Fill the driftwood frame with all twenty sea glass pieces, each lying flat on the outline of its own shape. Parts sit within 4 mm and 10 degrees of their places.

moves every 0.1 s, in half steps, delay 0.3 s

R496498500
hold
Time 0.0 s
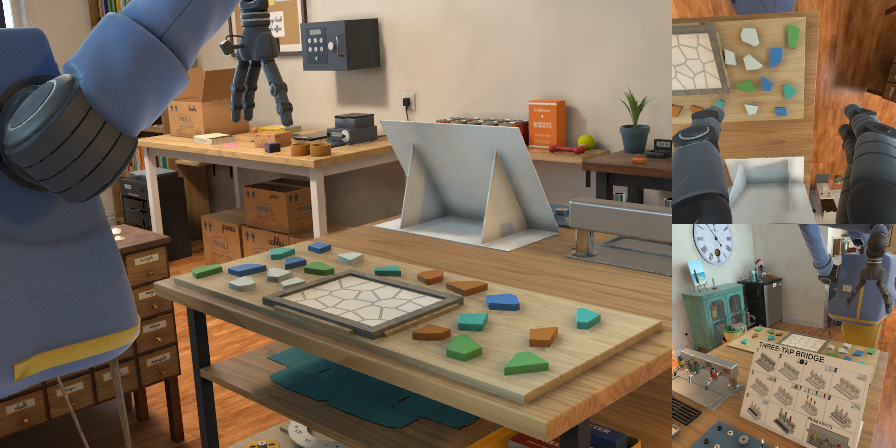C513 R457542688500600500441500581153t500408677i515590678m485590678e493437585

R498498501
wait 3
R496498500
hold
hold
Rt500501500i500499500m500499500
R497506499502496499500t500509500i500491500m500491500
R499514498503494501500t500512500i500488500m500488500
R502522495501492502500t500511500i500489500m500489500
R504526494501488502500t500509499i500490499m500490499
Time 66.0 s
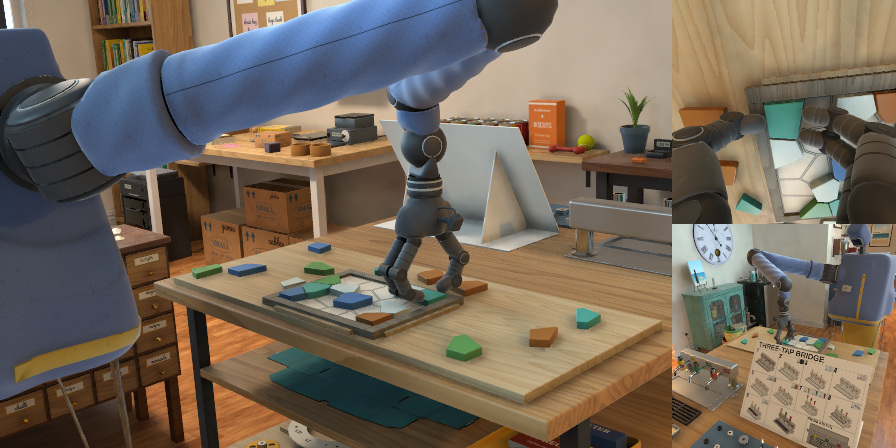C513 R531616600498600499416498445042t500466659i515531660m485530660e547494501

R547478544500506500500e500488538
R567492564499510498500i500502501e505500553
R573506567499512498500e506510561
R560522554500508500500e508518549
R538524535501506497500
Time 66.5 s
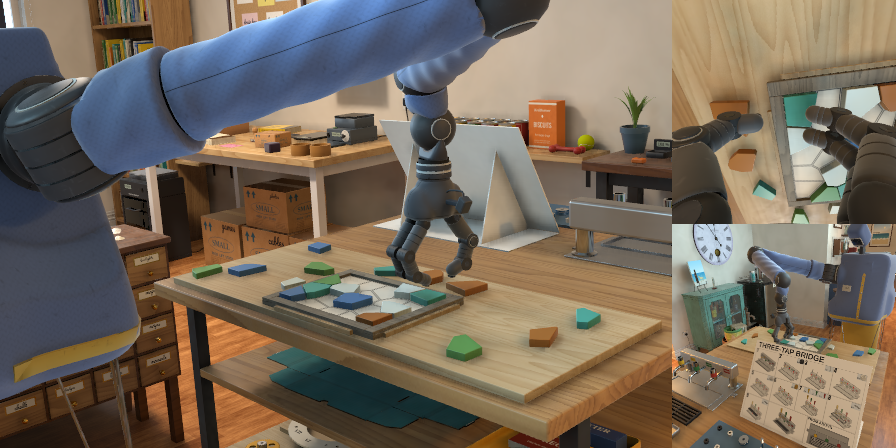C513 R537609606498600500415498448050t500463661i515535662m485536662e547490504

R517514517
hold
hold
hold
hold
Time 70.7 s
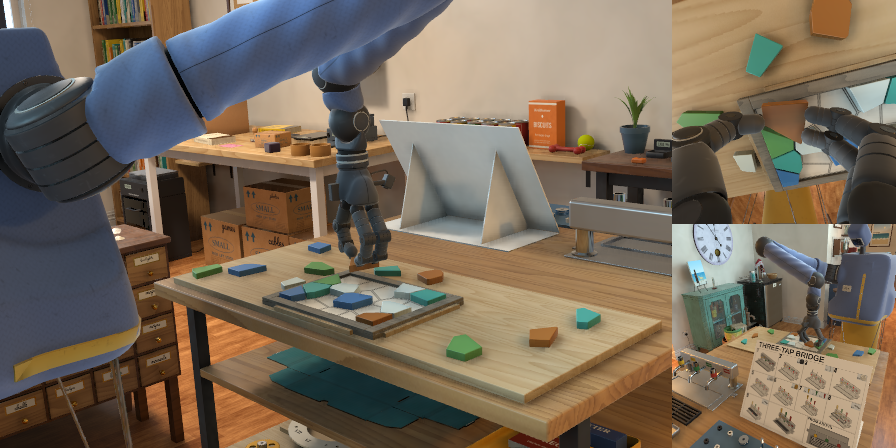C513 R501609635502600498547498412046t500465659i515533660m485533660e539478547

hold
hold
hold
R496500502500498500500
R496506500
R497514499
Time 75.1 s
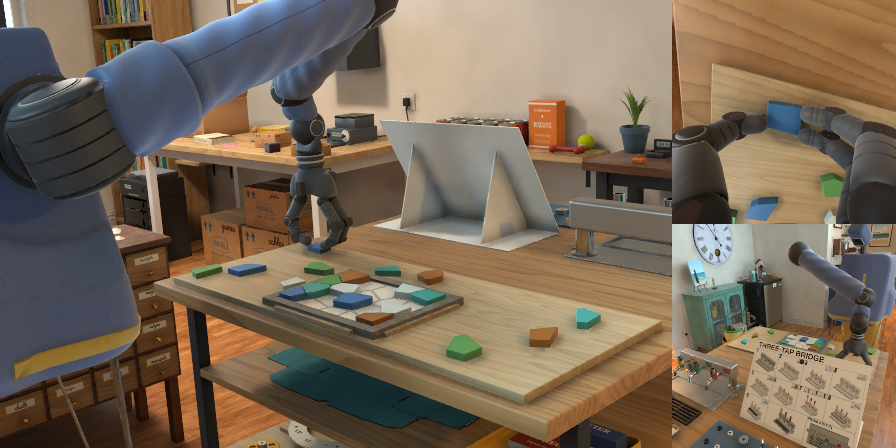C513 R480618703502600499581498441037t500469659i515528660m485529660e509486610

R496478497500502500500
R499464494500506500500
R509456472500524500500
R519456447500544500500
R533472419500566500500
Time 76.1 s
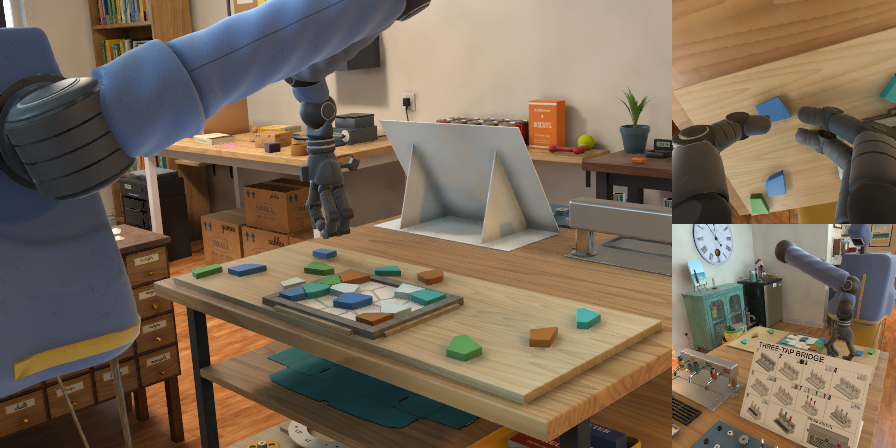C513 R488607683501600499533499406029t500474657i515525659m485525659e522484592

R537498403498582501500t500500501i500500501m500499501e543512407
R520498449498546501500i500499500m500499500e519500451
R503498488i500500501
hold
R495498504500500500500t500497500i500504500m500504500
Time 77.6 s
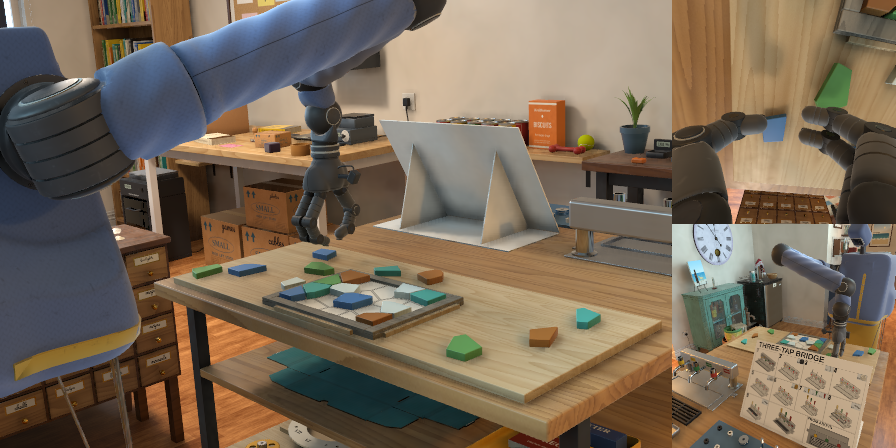C513 R487610683499600498431498427039t500468658i515530660m485530660e526488588

hold
hold
hold
hold
R496498502
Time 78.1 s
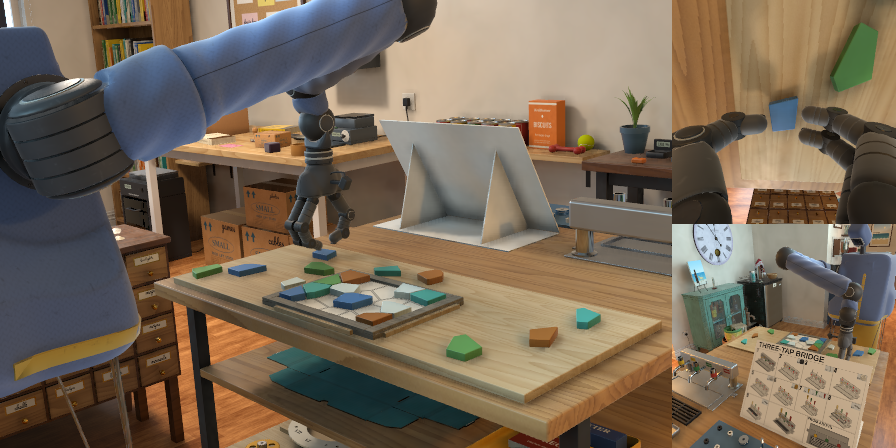C513 R484614689499600498428498431039t500468658i515530660m485530660e523492596

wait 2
R498512501
R498524501500502500500t500505500i500496500m500496500
R498520501t500508500i500492500m500493500
R498506501t500503499i500498499m500498499
Rt500501500i500497500m500497500
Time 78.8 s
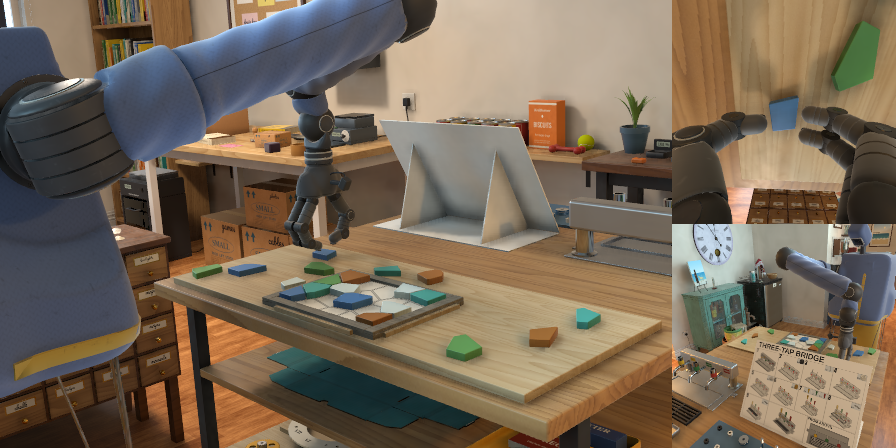C513 R484615689499600499428498431039t500468658i515530660m485530660e523493596

Rt500499499i500499499m500499499
Rt500501499i500497499m500497499
Rt500503498i500496498m500496498
Rm500497499
Rt500504499i500496499m500496499
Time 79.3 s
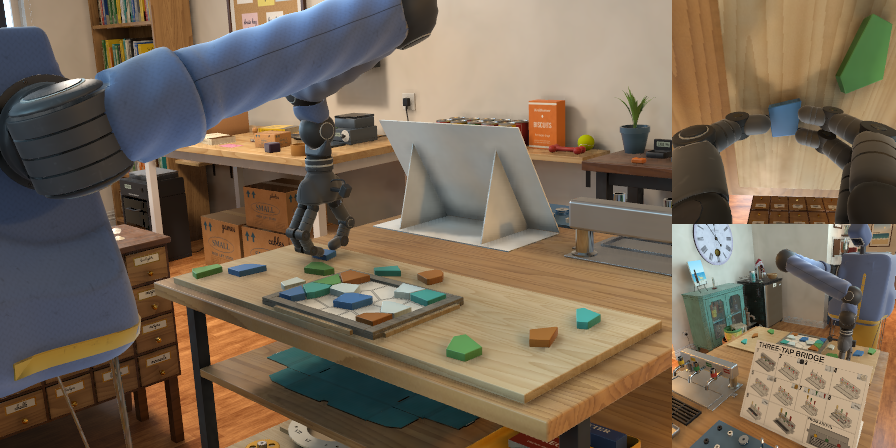C513 R484618689499600499427498431030t500472658i515525660m485525660e523495596

R498496501
R498492501i500495499
R497478499t500505498m500496499
R499462494500506500500
R506454475500526500500e509468472
R516458453500546500500e514452454
R527472430500568500500e531474435
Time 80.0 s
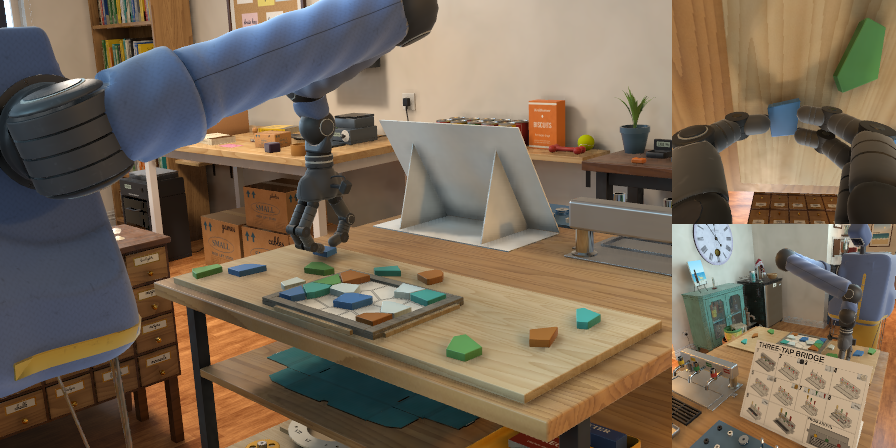C513 R484615689499600499427498432030t500472659i515524660m485524660e523494596

R534490411500586500500e553512416
R537498405498594501500e560528406
R537498405498596501500e553530407
R536498406498596501500e546526405
R536498406498594501500e541524404
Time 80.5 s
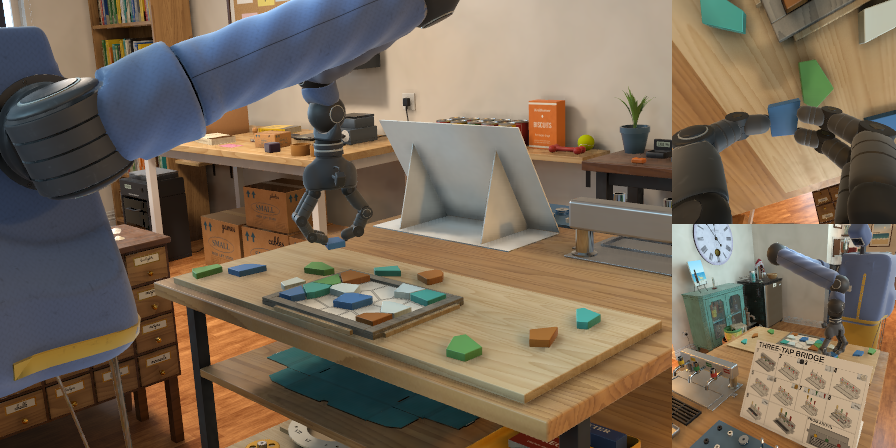C513 R491608671499600501401499486030t500472659i515524660m485524660e531487580

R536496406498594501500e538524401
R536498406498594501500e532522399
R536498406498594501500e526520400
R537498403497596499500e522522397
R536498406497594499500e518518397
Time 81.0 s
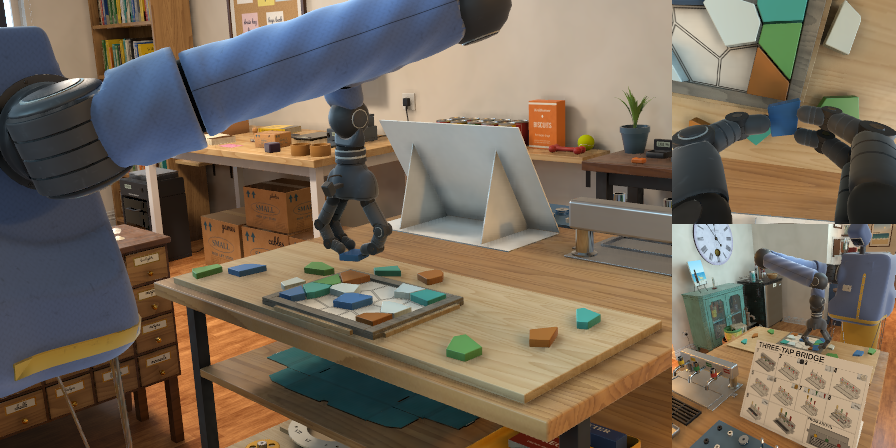C513 R502608645499600502429498570030t500472659i515524660m485524660e544493552

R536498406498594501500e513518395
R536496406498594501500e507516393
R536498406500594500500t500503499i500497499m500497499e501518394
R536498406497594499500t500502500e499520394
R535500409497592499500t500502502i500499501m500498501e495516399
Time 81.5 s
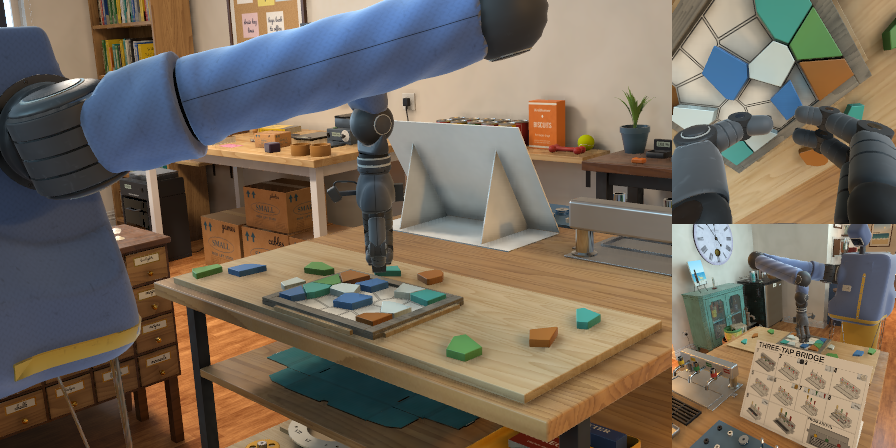C513 R513608618500600502513498599022t500476657i515521659m485521659e549498522

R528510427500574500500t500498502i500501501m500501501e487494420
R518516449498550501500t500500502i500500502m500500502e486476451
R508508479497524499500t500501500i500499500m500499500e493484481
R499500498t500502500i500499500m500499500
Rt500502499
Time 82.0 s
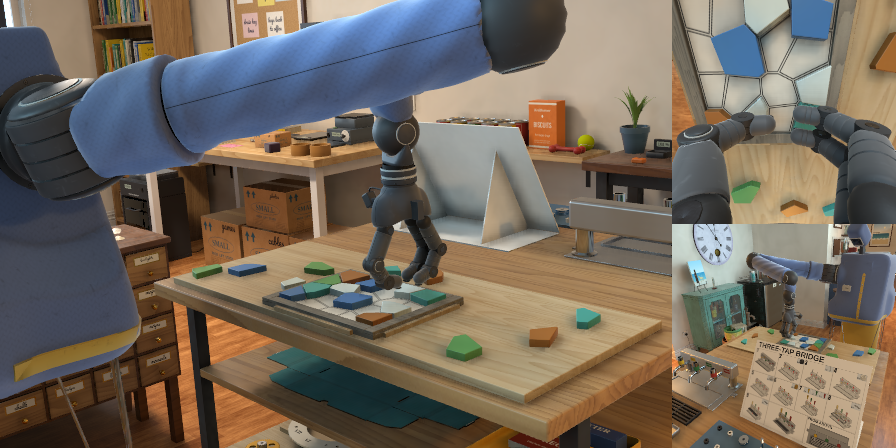C513 R522610594501600502580498559019t500478658i515520659m485519659e548500494

R496498502500498500500t500497500i500504500m500504500
R491496513500480500500t500489501i500511500m500511500e497476512
R482494528500458500500e496460533
R474492548500434500500e500470551
R468494559500414500500e503484563
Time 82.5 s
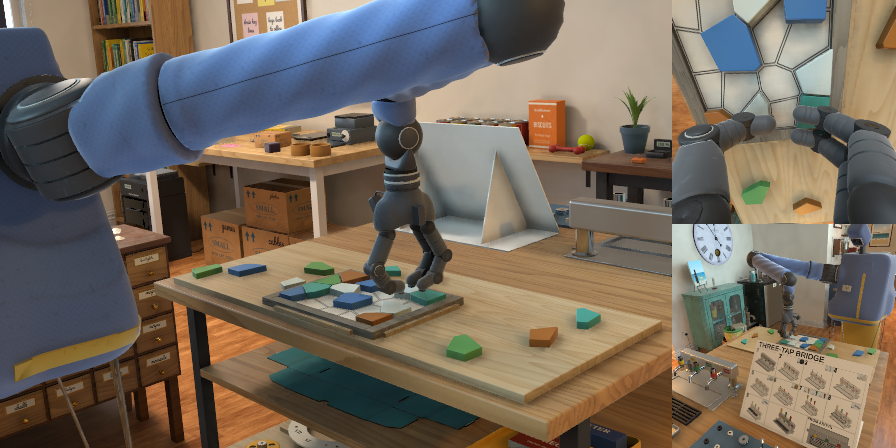C513 R522611593501600501583498556020t500478658i515521660m485520660e547498492

R465494563500406500500e503488567
R463494563500404500500e501490568
R463494563500404500500e498486567
R464494561500408500500e496486566
R471504551501424502500e497496554
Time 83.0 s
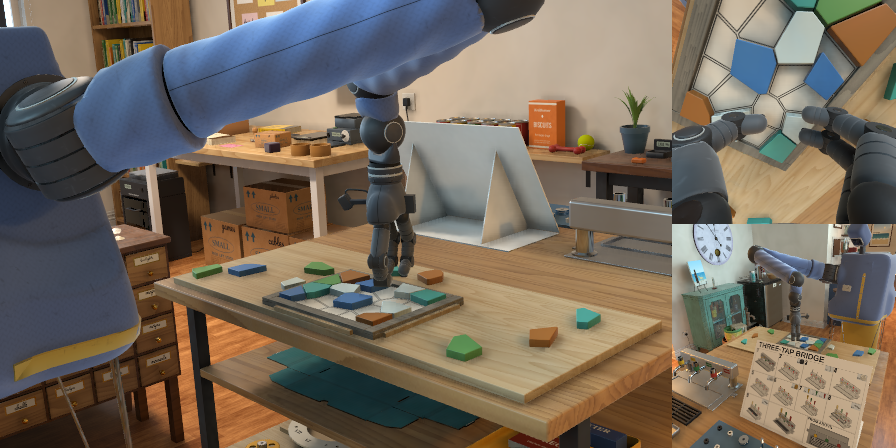C513 R515610608500600501523499597039t500468659i515530660m485530660e547489509

R478516537501444502500
R489512518502470499500
hold
hold
hold
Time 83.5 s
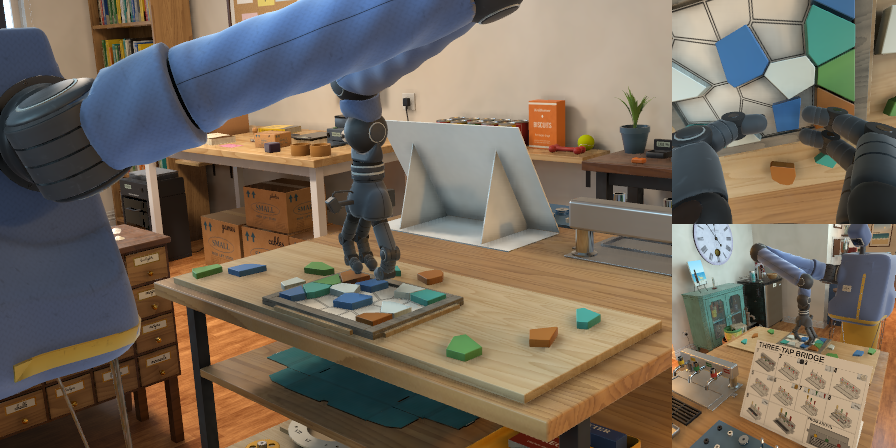C513 R508612621499600501454499589039t500468659i515530660m485530660e545486527

R496498502500500500500
R497504504
R499518503
R500524500t500507499i500493500m500493500
R497514499i500489500m500489500
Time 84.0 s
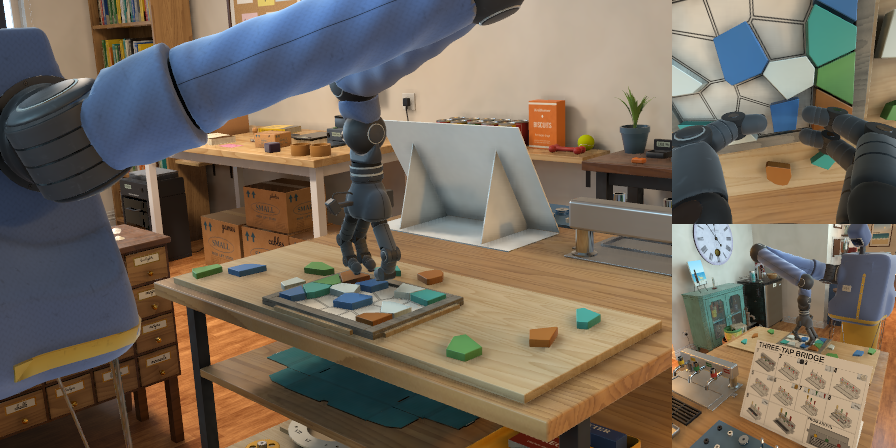C513 R508612622499600501452498588039t500468659i515530660m485530660e546487528

R496502500
R496498500t500498500i500501500m500501500
R497500499t500501499i500500499m500500499
Rt500504497i500499498m500499498
Rt500503499
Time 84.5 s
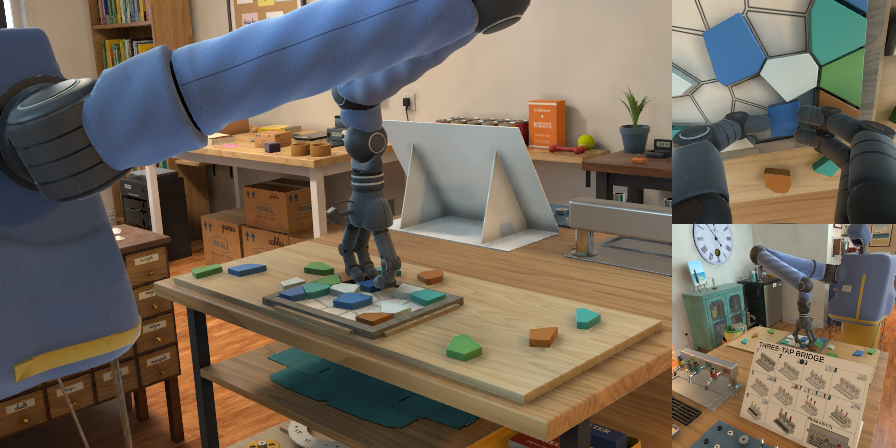C513 R508616622499600502452498588030t500472659i515524661m485524661e546489529

Rt500503499i500497499m500497499
R498494501t500504499i500496499
hold
R497486499t500505498i500496499m500496499
R497470499500502500500
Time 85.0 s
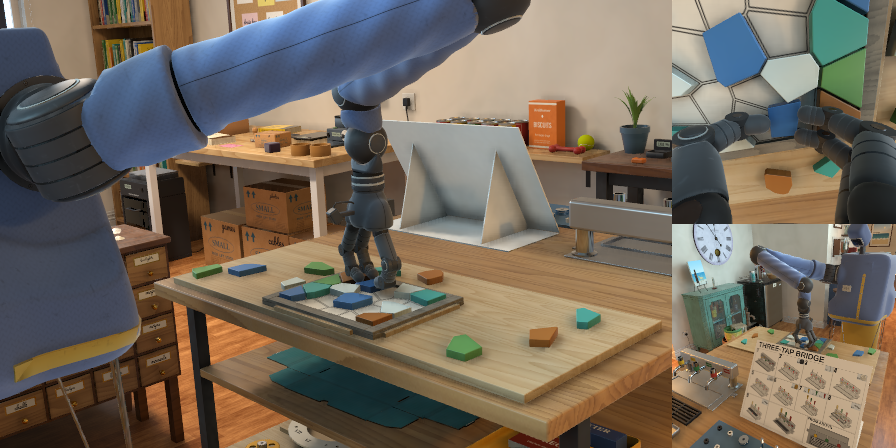C513 R508616622499600501452498588030t500472659i515525660m485524660e546490529

R501462493500514500500e496480478
R508466479500532500500e498486463
R515476462500554500500e502500448
R526488446500578500500e505512431
R530496437500592500500e504518423
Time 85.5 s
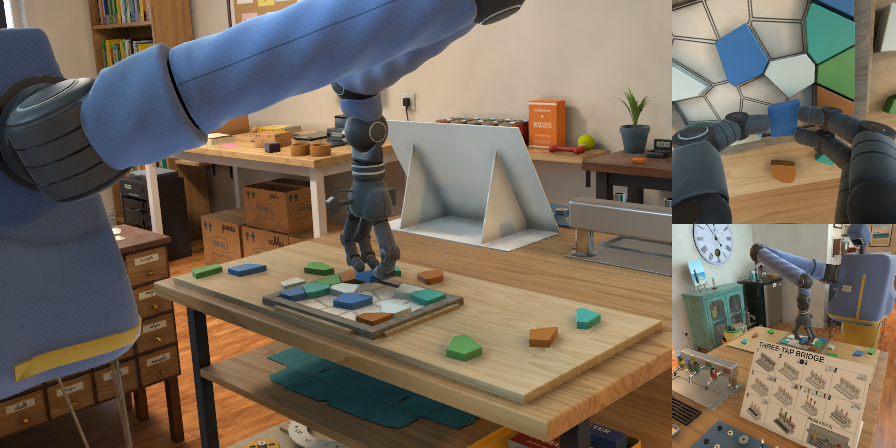C513 R509610620499600502460498592030t500472659i515524660m485524660e546486526

R532498436498596501500e504520423
R530496437498594501500e500520425
R530496437499594498500e498520424
R527502443499586498500e497522433
R521512455500566500500e498524453
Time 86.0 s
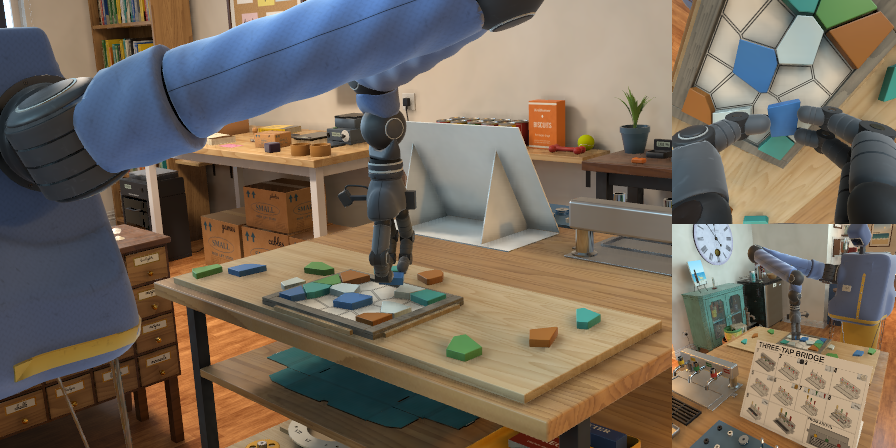C513 R517608604500600502538498593030t500472659i515524660m485524660e546488508

R511518473498542501500
R504510489497520499500
R497500499499504498500
hold
hold
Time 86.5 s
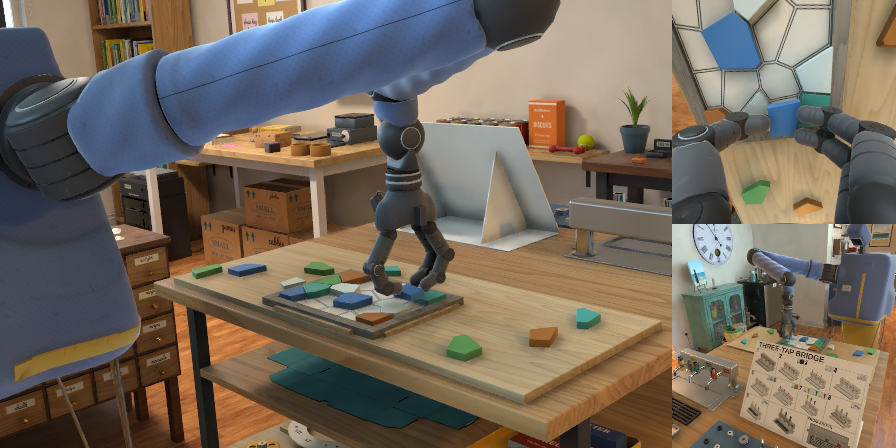C513 R523611592501600501585499553030t500472659i515524660m485524660e546494492

hold
R500500500500496500500
R501506502500494500500
R499510503
R498512501m500497499
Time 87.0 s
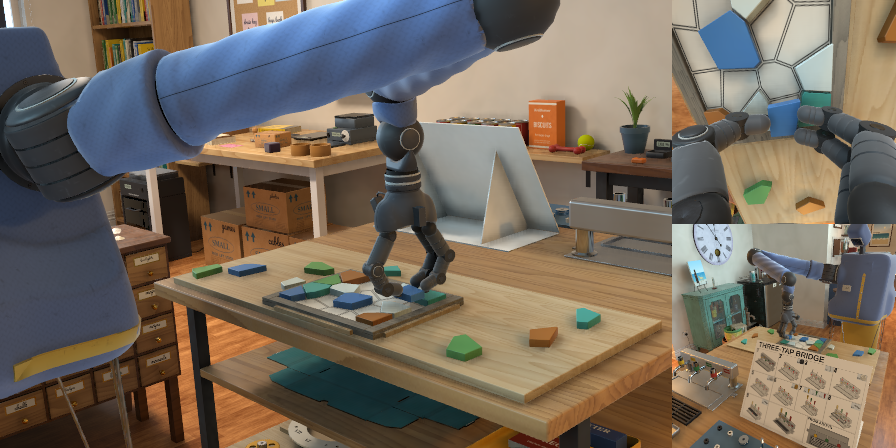C513 R523611592501600501585498553030t500472659i515524660m485524660e546494492

R497510499t500501500i500499500m500499500
R497504499t500499500i500501500m500501500
Rt500497500i500502500m500502500
R496496502i500503500m500503500
R496494502t500499500m500503500
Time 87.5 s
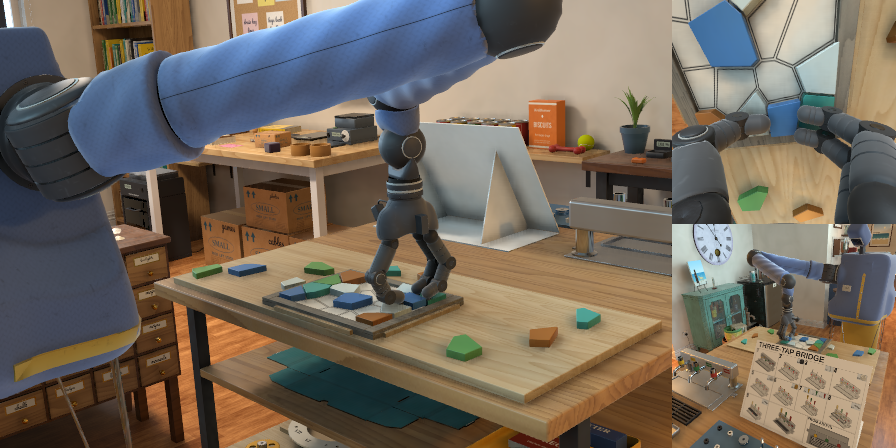C513 R523615592501600501584498555030t500472659i515525660m485524660e546496493

R498490501
R500478500500498500500
R504466498500492500500t500498500i500503500m500503500
R523472492500474500500e492490477
R545488483500456500500e490490469
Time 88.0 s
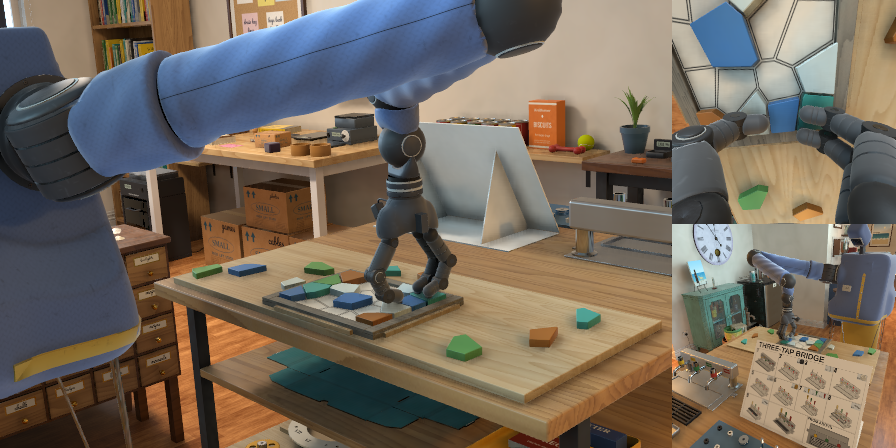C513 R523613592501600501583498555035t500470659i515527660m485527660e546496493

R561496478500442500500e485474467
R569496477499432498500e486476469
R569496477499430498500e490494469
R569496477500430500500e493502470
R570496476499430498500e495504476
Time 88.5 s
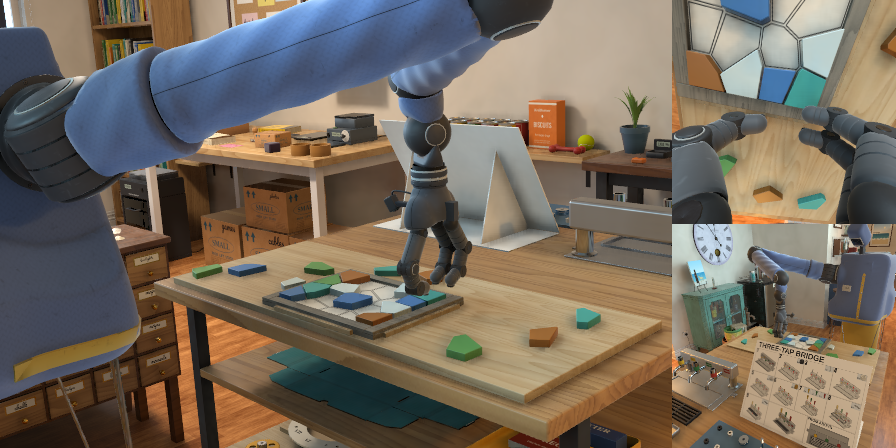C513 R535609588500600502557498582039t500468659i515530660m485530660e544490486

R570498476499430498500e499514478
R567498478499432498500e500518480
R567498478499432498500e500512485
R567496478501432497500e498502490
R569496479501430497500e497496495
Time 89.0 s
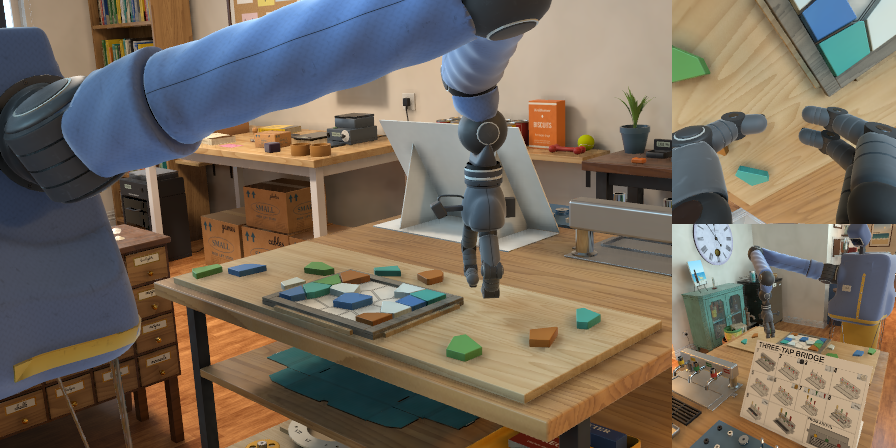C513 R555609582499600502492498600039t500468659i515530660m485530660e542490479

R570496476499428498500e500494504
R573496477499426498500e501492511
R573498477499426498500e501494513
R569504477499430498500e504502514
R559516479499440498500e509518509
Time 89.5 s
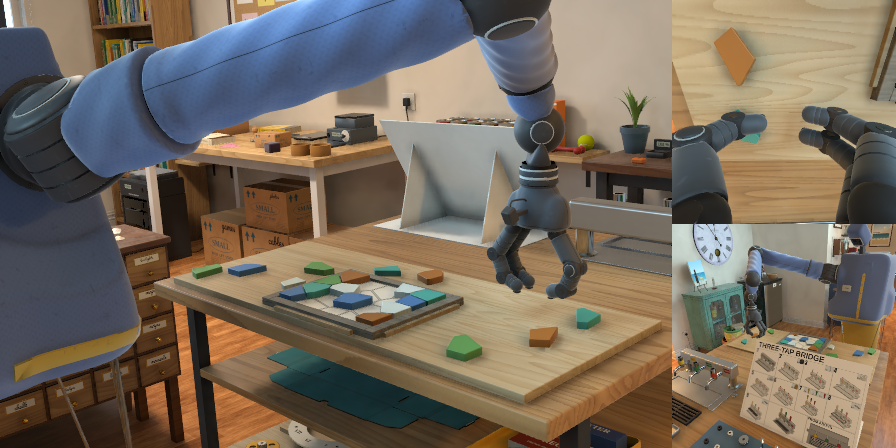C513 R575609575498600502431497572039t500468659i515530660m485530660e541490477

R545526483499452498500e510520513
R524518491501474497500
hold
hold
R496494502499500498500
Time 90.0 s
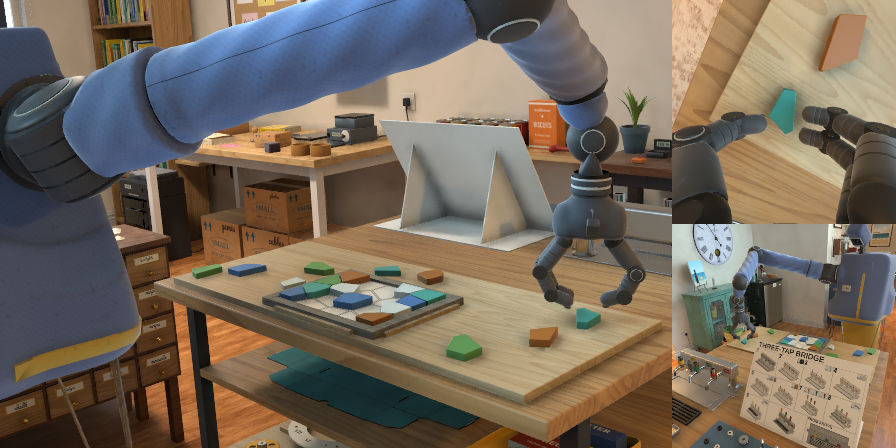C513 R592614570497600501403497524040t500468659i515530660m485530660e542491480

hold
R498502501
R496514500e507526501
R494520501t500507500i500495500m500495500e510540498
R496514502i500489500m500489500e508532498
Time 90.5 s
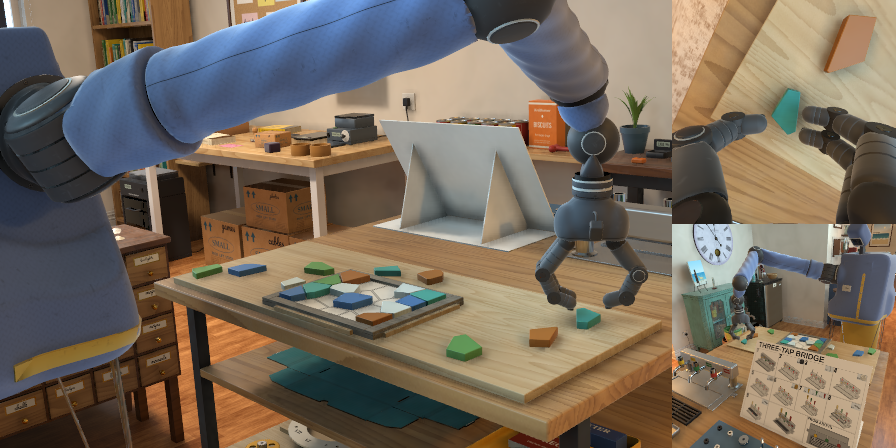C513 R592614570498600501403498523040t500468659i515530660m485530660e542491480

R498504501m500493500
Rt500500499i500494500m500494500
R497500499i500499498m500499498
Rt500503497i500498498m500498498
Rt500505497i500498498m500497498
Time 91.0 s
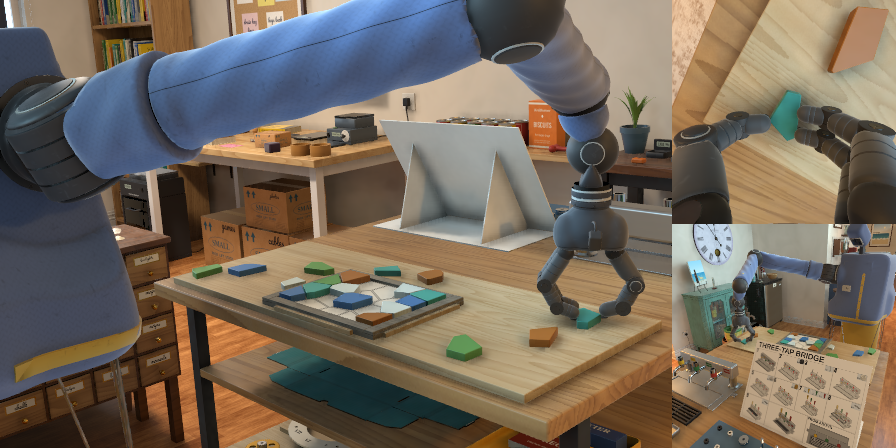C513 R592618570498600501403498523030t500472660i515524661m485524661e543496480

hold
R497496499
R497494499
R496488502
R495474503
R489460505500492500500
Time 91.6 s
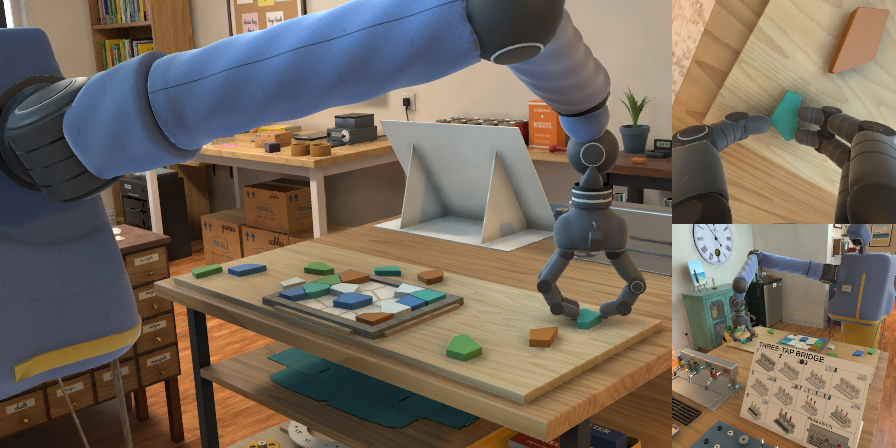C513 R592618570498600501403498523030t500472658i515524660m485524660e543496480

R473452513500470500500
R453456522500448500500
R433474531498424501500e497472517
R418490538498406501500e498470523
R411498541500398500500e498476525
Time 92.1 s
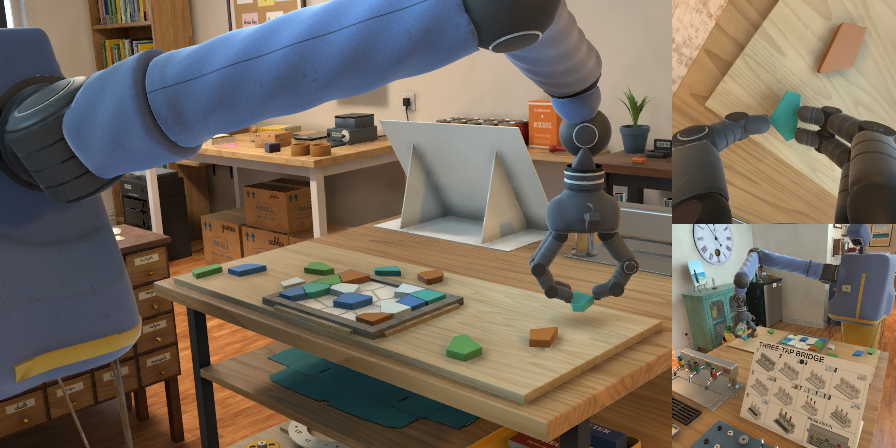C513 R588610572498600501400498508030t500472658i515524660m485524660e542493479

R410498540500398500500e499480522
R410496538500398500500e500478529
R411494541501398502500t500505498i500495498m500495498e500476533
R411496541499398503500e504490533
R410498540499398503500e510512526
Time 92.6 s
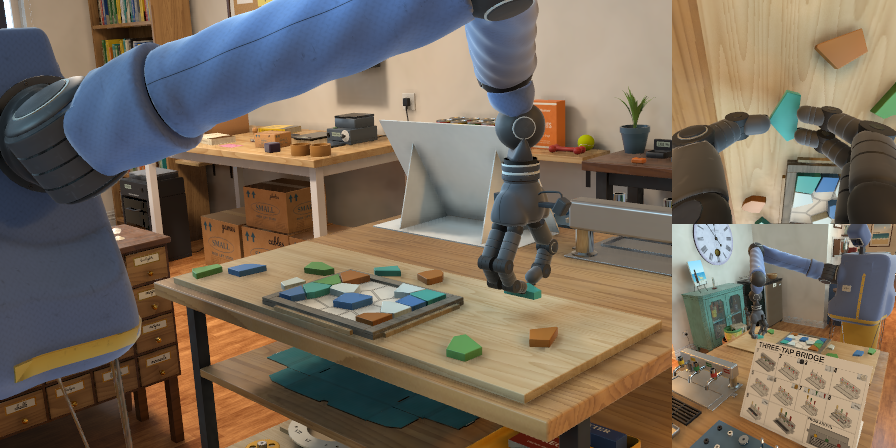C513 R566608582500600499434499425030t500472658i515524660m485524660e541485484

R410498540501398502500
R412498539501398502500
R410496540501398502500e500480547
R410496540501400502500e497478554
R410496540500398500500e498480556
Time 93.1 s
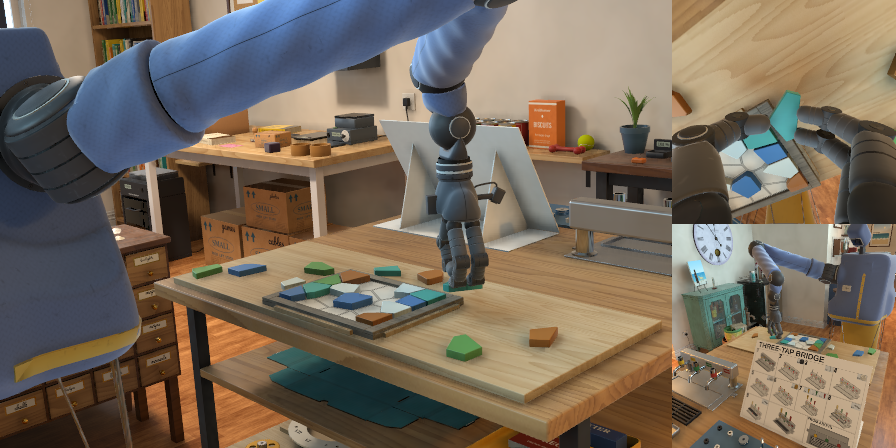C513 R541608593501600498527498404030t500472659i515524660m485524660e542482494

R410496540501398502500e497482554
R410496540499398503500e497482559
R416500537501404502500e495488560
R433510531501424502500e498498552
R452518520501446502500e501508539
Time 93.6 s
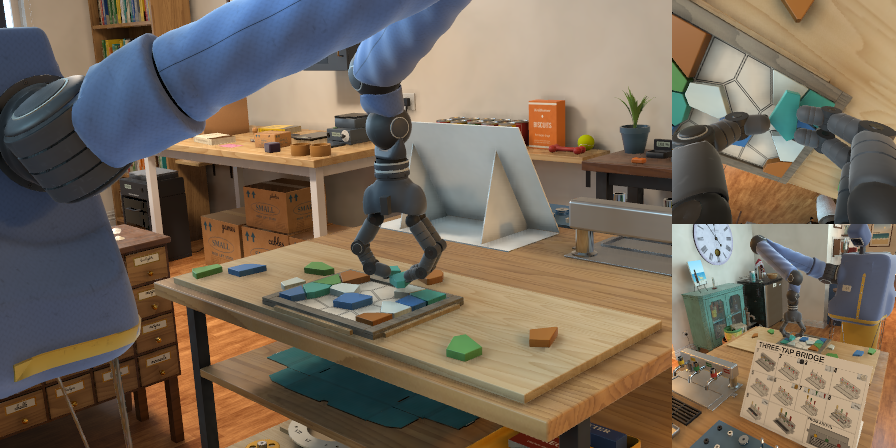C513 R517608604502600499595498470030t500472659i515524660m485524660e541474510

R476512509501472502500e503510516
Re505510496
hold
hold
R499500503
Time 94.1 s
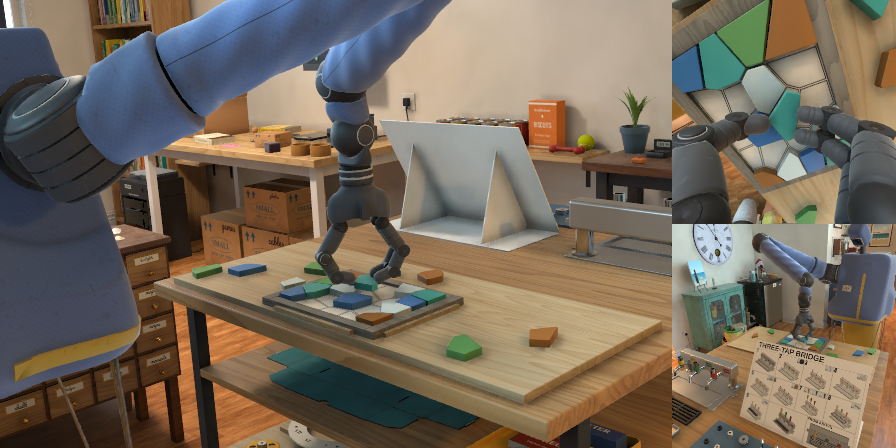C513 R504611610502600500597498523030t500472659i515524660m485524660e540472524

R499506503
R500512500
R500514500t500504499i500497499m500496499
R498510501t500501500i500499500m500499500
R496504500t500499500i500501500m500501500
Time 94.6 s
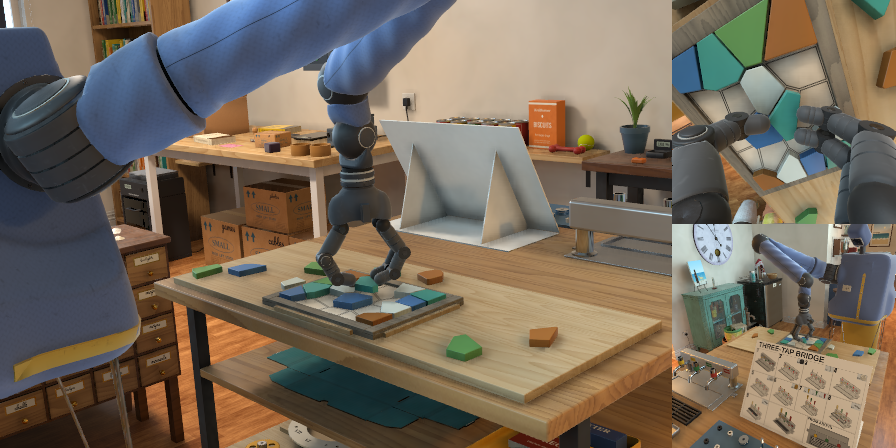C513 R504612610501600500597499523030t500472659i515524660m485524660e541473524

Rt500498500i500503500m500503500
Rt500497500
R498494501t500498500i500503500m500504500
R498490501i500502500m500502500
R496476502t500501500
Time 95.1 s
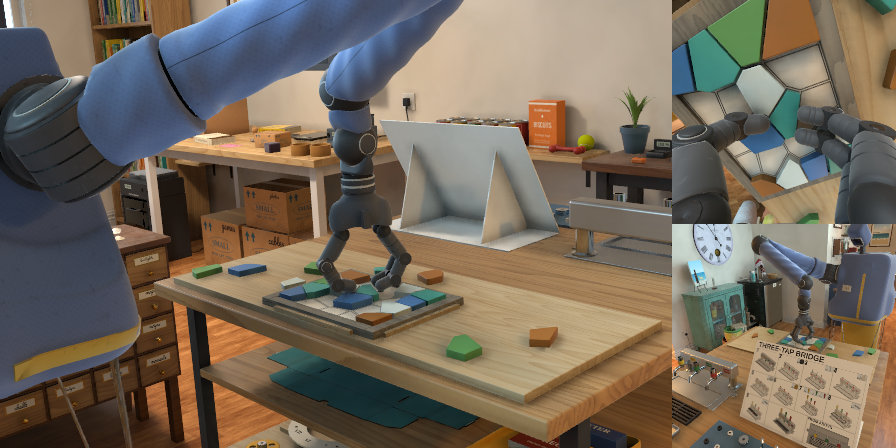C513 R504615610501600500597499523032t500471659i515525660m485525660e541475525

R490466507500498500500t500498500i500504500m500503500
R471472522500492500500t500495500i500506500m500506500
R448488540499486498500e489486561
R421496559499478498500e482486594
R402498574500472500500e477490612
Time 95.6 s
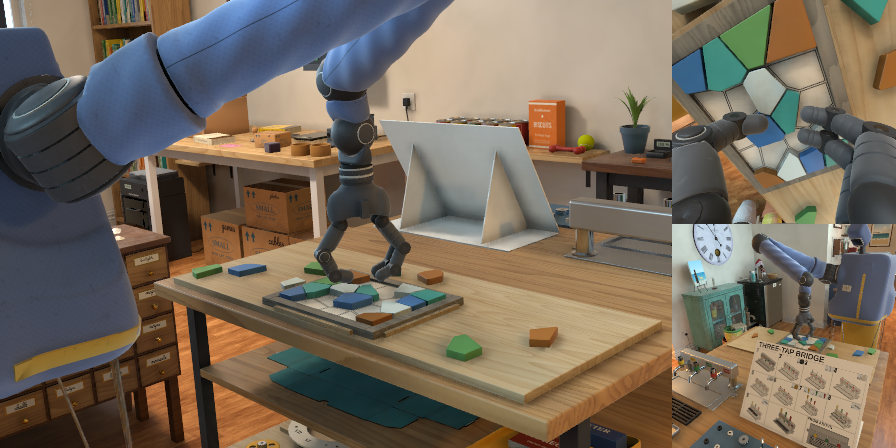C513 R503610611501600501597498524038t500469659i515529660m485529660e540472524

R396500580500470500500e472496619
R399502576501472502500e467502615
R417516559501478502500
R441528543501484502500
R469520523501492502500
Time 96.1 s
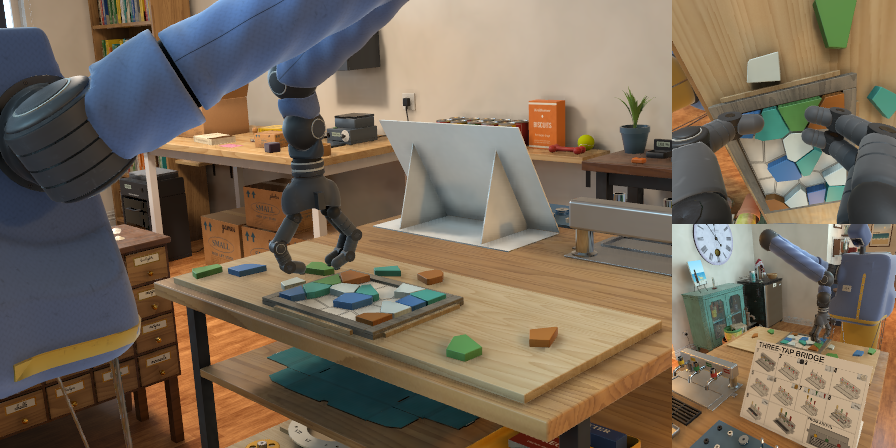C513 R480609629502600500589498546046t500465659i515533660m485534661e534468551

hold
R497498499
hold
R498500501
R498512501
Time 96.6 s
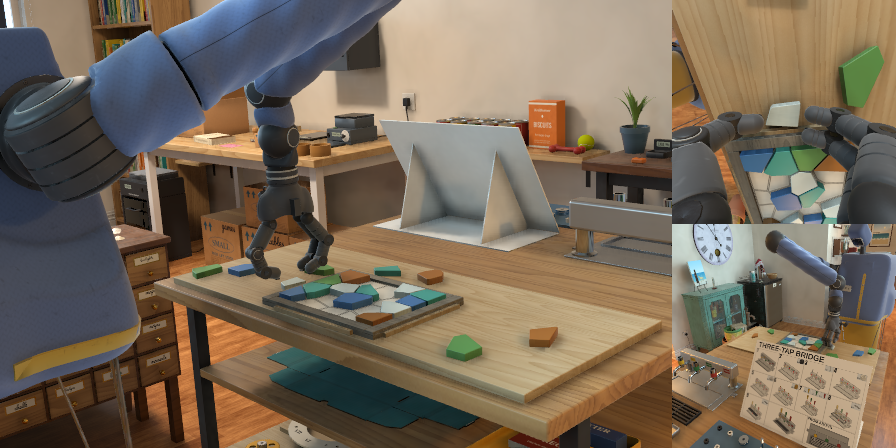C513 R470614637501600500584499555046t500465659i515533660m485534661e529471569

R497524499t500503500i500495500m500495500
R497518499t500511500i500489500m500489500
R498506501
Rt500505500i500495500m500494500
Rt500501498i500499499m500498499
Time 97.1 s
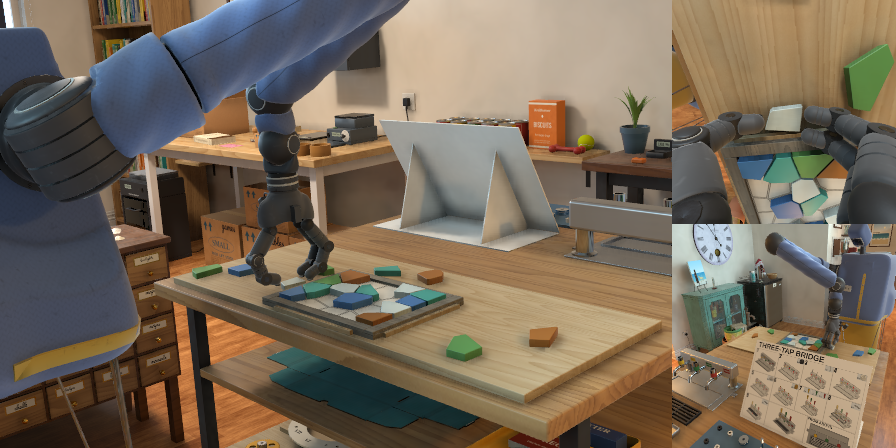C513 R470617637501600501584499555043t500466659i515531660m485532661e530474570

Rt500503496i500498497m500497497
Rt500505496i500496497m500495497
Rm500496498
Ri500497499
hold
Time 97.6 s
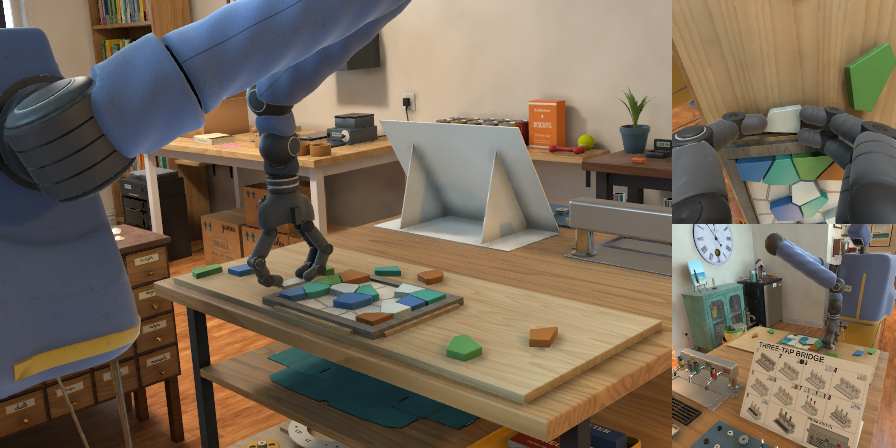C513 R470618637501600501584499555037t500469659i515527660m485528660e530474570

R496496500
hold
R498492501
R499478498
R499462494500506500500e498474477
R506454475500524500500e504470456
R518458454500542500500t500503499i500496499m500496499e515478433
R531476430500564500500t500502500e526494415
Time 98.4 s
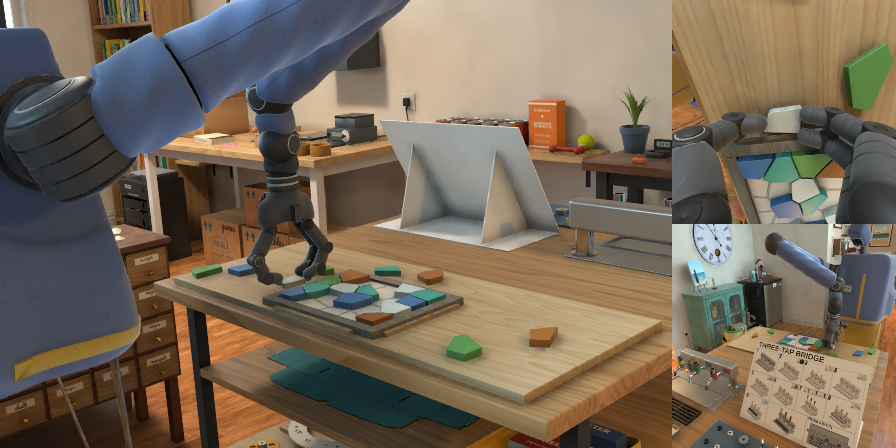C513 R470616637501600501584499555037t500469659i515527660m485528660e530473569

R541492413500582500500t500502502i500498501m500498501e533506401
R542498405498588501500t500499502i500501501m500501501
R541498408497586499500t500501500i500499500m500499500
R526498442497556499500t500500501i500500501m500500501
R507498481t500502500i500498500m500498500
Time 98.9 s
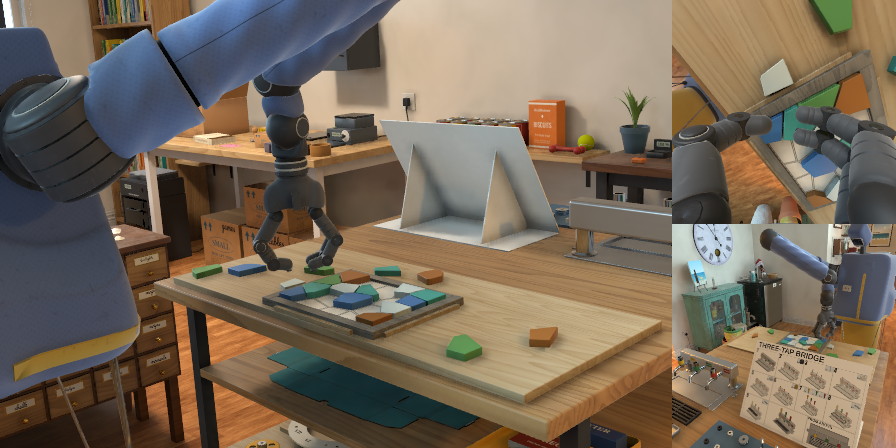C513 R477608622501600501600498509025t500475657i515522659m485523659e534468549

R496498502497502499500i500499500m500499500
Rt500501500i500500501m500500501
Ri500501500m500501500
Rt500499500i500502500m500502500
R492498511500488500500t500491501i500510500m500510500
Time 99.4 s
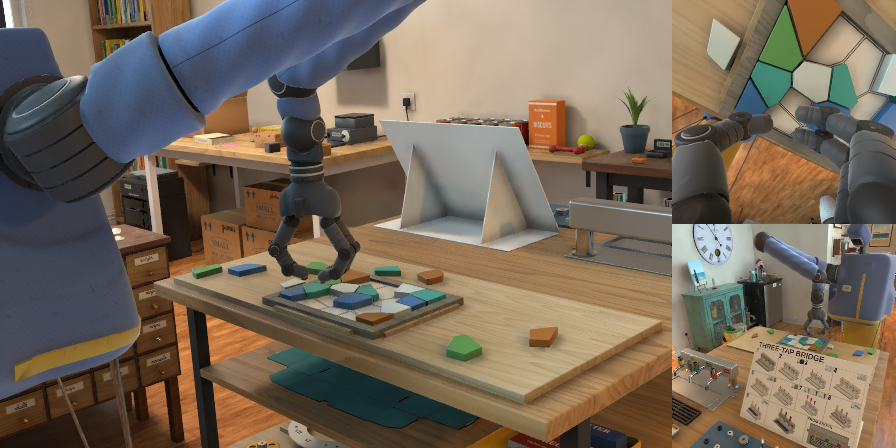C513 R483608609501600499594499467024t500476658i515522660m485522660e539471535

R481498531500470500500t500489500i500511500m500511500
R472500553502448499500
R464502570502428499500t500495501e482496575
R459504577499418498500t500498500e478494585
R459504577500416500500e475500583
